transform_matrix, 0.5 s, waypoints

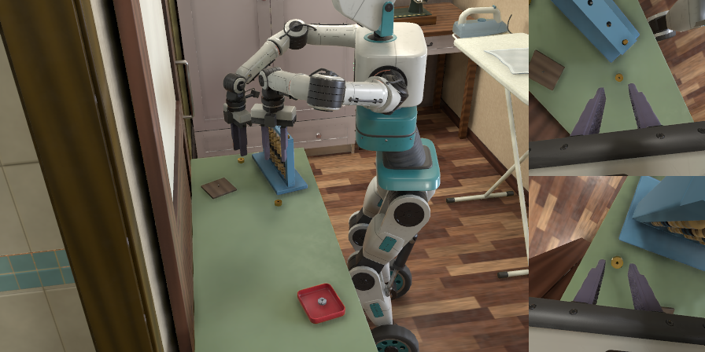R 549 -9 54, 0 0 -100, -62 78 0, 42. L 382 241 176, 0 0 -100, -99 14 0, 42. Base. Camera 141 1799 1081, 15 -84 -53, -99 -14 -5
right matrix: -0.784 -0.621 0.001 0.549 -0.621 0.784 -0.004 -0.009 0.001 -0.004 -1.000 0.054; gripper: 0.042
left matrix: -0.142 -0.990 0.000 0.382 -0.990 0.142 0.003 0.241 -0.003 0.001 -1.000 0.176; gripper: 0.042
base: 0.000 0.000 0.000

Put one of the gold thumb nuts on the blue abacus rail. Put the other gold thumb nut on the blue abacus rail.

right matrix: -0.784 -0.621 0.000 0.549 -0.621 0.784 0.001 -0.009 -0.001 0.000 -1.000 0.053
left matrix: -0.143 -0.990 0.002 0.379 -0.990 0.143 0.001 0.257 -0.001 -0.001 -1.000 0.053
